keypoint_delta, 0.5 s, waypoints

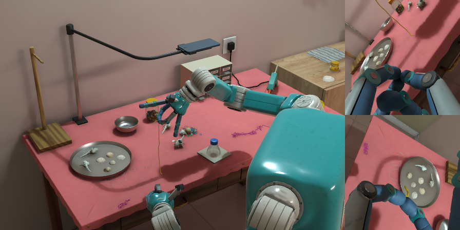R -50 845 1402, -72 67 -16, -20 2 98, 0, tips 0 -4 111, 87 0 116, 0 5 111, -87 0 116. L -50 1018 1230, -15 24 96, 99 -1 16, 0, tips 0 6 123, 12 0 124, 0 -6 122, 17 0 79. Camera 1106, 0 50 86, 100 0 0

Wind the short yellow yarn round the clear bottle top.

R500500500t500503498i500500500m500495497r500500500 Lt500500500i500500500m500500500r500500501
